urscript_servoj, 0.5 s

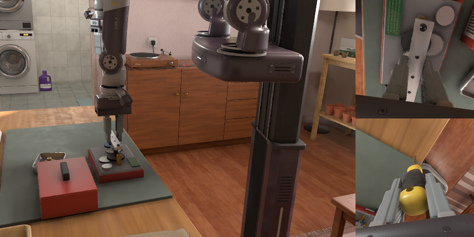R joints 18 25 26 87 0 41 -164, 462 -321 1124, 1 0 -100, -57 -82 -1, 32. L joints -9 52 16 107 1 5 -67, 403 136 942, 0 0 -100, 96 26 0, 22. Torso joints 887. Base. Camera 352 1134 1331, -13 -94 -31, -99 12 4
servoj([0.3194, 0.4345, 0.4570, 1.5213, 0.0065, 0.7183, -2.8564]) # right
rq_move(167) # right
servoj([-0.1511, 0.9153, 0.2790, 1.8600, 0.0216, 0.0835, -1.1741]) # left
rq_move(196) # left
set_torso([0.887])
set_base([0.000, 0.000, 0.0000])

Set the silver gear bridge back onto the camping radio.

rq_move(255) # right
servoj([-0.1384, 0.8846, 0.3744, 1.8052, 0.2493, 0.0647, -1.4054]) # left
rq_move(210) # left
set_base([0.000, 0.000, -0.0001])
